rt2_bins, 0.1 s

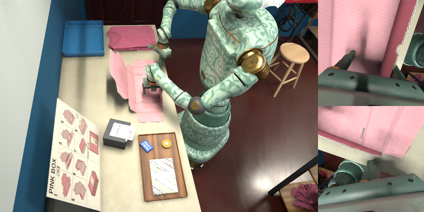R 344 -209 46, 3 17 -98, 41 -90 -15, 0. L 443 -13 20, -11 -18 -98, -99 14 8, 89. Base. Camera 745 896 1123, -22 -57 -79, -97 24 10

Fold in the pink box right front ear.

0 140 127 127 128 128 128 255 128 128 128 128 128 128 46 128 128 128
